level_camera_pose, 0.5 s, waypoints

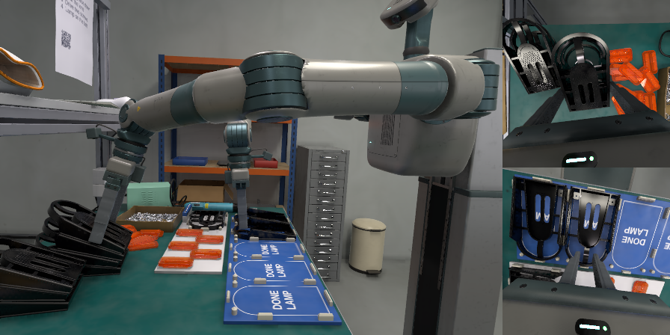R -14 286 907, 9 100 0, 4 -1 -100, 31. L -322 239 683, -30 95 -7, -20 1 98, 111. Base. Camera 328, 0 13 99, 100 -4 0
R497572477509600500504499400031 L419560421470595493480501598111 B500500500

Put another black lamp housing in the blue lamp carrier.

R489549478512591461513460409031 L430544427470595511497488599100
